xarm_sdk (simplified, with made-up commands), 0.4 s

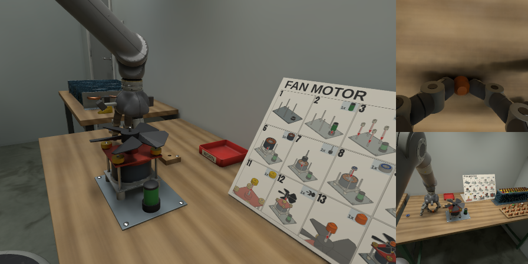R 543 -236 824, 0 4 -100, 13 99 4, 14, tips 0 -20 174, 30 95 176, 0 17 178, -30 95 176. Camera 223 -852 1111, 66 67 -33, 73 -69 5
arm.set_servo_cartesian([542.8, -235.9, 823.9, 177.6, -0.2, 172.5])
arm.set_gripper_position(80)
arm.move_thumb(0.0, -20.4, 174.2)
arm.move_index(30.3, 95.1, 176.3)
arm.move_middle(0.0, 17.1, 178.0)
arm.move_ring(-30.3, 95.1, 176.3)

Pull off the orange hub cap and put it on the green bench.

arm.set_servo_cartesian([542.8, -235.8, 821.9, 177.7, 0.0, 172.5])
arm.set_gripper_position(55)
arm.move_thumb(0.0, -21.9, 174.1)
arm.move_index(30.3, 94.7, 176.4)
arm.move_middle(0.0, 17.3, 178.0)
arm.move_ring(-30.3, 94.7, 176.4)
